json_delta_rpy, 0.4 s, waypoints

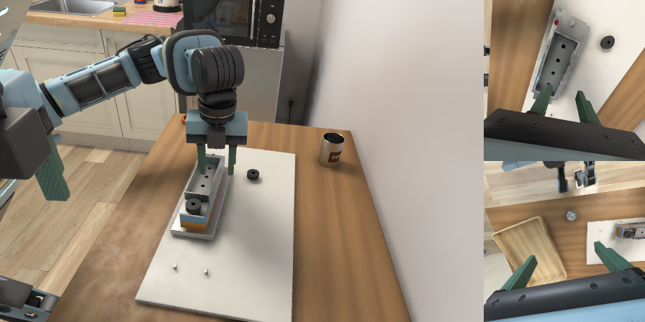R 398 -167 319, 0 0 -100, 0 100 0, 110. L 535 172 132, 0 0 -100, 100 3 0, 46. Base. Camera 568 -329 529, 3 80 -60, 100 0 5

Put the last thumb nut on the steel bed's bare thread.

{"right": {"position": {"x": 0.2, "y": 0.0, "z": -0.1}}, "left": {"position": {"x": 57.1, "y": 80.6, "z": -11.5}, "rotation": {"roll": -0.1, "pitch": -0.3, "yaw": 21.0}, "grip": 0.42}}
